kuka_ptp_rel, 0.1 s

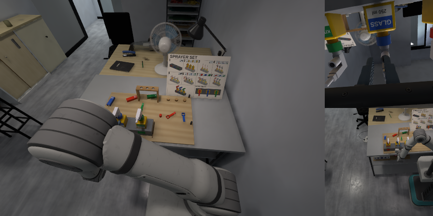R joints -86 43 122 -91 89 -11, 310 424 948, 100 -4 -1, 4 100 6, 19. Torso joints 463. Base. Camera -1 158 1489, 62 7 -78, 11 -99 0

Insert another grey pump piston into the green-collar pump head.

PTP_REL {A1 0.02, A2 0.39, A3 0.29, A4 2.77, A5 0.19, A6 5.12}
